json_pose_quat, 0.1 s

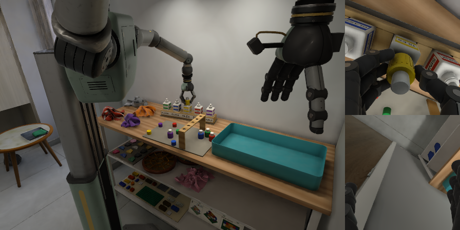R 515 -383 512, 0 0 -100, 0 100 0, 126, tips 0 -75 145, 23 74 147, 0 74 147, -23 74 147. L 378 678 136, 0 -1 -100, 99 -17 0, 31, tips 0 23 145, 23 -20 146, 0 -26 147, -23 -19 146. Base. Camera 289 -753 670, -2 91 -41, 100 0 -5
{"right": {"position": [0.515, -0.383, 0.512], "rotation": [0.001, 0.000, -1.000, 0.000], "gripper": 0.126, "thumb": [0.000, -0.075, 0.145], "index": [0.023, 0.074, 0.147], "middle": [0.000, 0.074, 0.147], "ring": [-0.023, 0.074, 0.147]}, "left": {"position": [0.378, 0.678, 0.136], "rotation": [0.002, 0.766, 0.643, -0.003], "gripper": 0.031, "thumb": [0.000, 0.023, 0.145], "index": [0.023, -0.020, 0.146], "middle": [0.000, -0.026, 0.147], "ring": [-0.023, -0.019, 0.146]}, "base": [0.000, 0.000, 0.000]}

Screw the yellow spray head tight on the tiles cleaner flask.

{"right": {"rotation": [0.000, 0.000, -1.000, 0.000]}, "left": {"position": [0.377, 0.677, 0.135], "rotation": [0.002, 0.897, 0.443, -0.003], "gripper": 0.016, "thumb": [0.000, 0.018, 0.144], "index": [0.023, -0.019, 0.146], "middle": [0.000, -0.018, 0.145], "ring": [-0.023, -0.018, 0.146]}}
